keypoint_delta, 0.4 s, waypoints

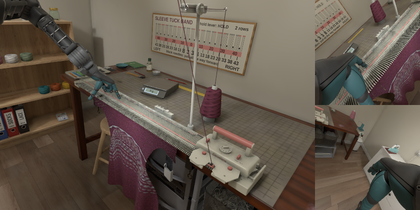R -281 217 -115, 0 100 0, 100 0 -6, 96, tips 15 -12 123, 21 106 124, 4 106 125, -13 107 122. L -221 415 916, 0 100 0, -92 0 -40, 89, tips 13 31 114, 21 -106 124, 5 -40 64, -10 -38 59. Base. Camera 1224, 2 43 90, 100 -6 0

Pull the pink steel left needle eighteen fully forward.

R500500500 L547505518504499501496499498t500500500i500500500m500501501r500500500 B500500500
